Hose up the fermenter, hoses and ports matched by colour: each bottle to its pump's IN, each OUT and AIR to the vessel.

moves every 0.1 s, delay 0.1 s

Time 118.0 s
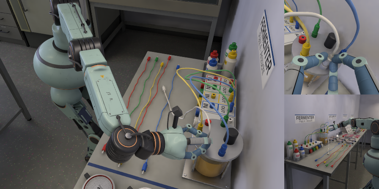C544 R547638342592531524524504403005t500484646i507504642m497506642e455606406

R501498498500501500500
hold
hold
R500500500500500500500
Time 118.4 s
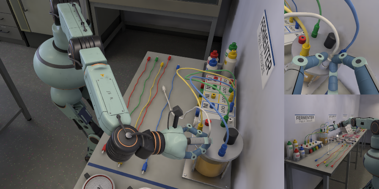C544 R547638342592531524524504403005t500484646i507504642m497506642e455605406

hold
hold
R500500499
R500500500
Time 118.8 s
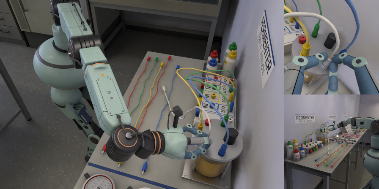C544 R547638343592531524524504403005t500484646i507504642m497507642e455604406

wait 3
Rt500534476
Rt500530480i473484476m525482474
Rt500516491i488493492m509491491
Rt500498499i507504503m490502502
Rt500493501i513507505m484506504
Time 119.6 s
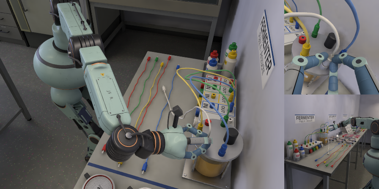C544 R547638343592531524524504403006t500484646i507505642m497507643e455604406

Rt500492501i516508505m482506505
Rt500493501i512506503m483505504
Rt500498500i504502501m494501501
Rm500499500
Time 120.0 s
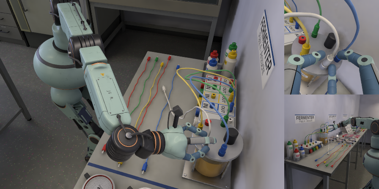C544 R547638343592531524524504403032t500476647i521512647m480513647e455604406

hold
Rt500501500
R496497498
R489493495
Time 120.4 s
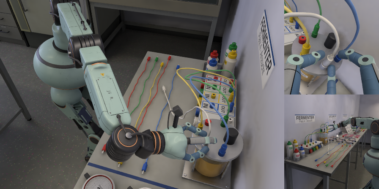C544 R547638343592531524524504403032t500476647i521512647m479512647e455604406

R481489494501501500500
R474486494502501501500
R471486500506502502500
R472490510511504504500
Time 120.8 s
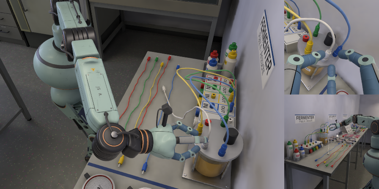C544 R538633340592531523522507403032t500476647i521512647m479512647e451597405

R476494521514505505500
R482499530515505505500
R487502533515507504500
R491503532514511503500
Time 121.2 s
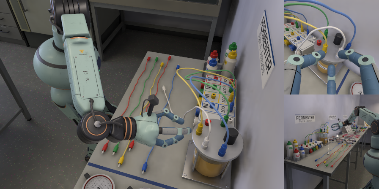C544 R529631349592532522513528405032t500476647i521512647m479512647e448575409

R495504531511514503500
R496505532510515504500
R497506534508516505500
R498506536506516506500
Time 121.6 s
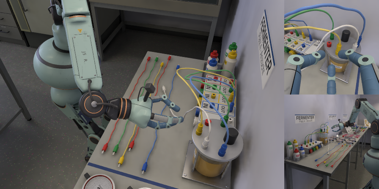C544 R526633362594533507491543410032t500476647i521512647m479512647e449557419

R499506538505516508500
R499507539504515509500
R500507541502515510500
R501508544501514512500
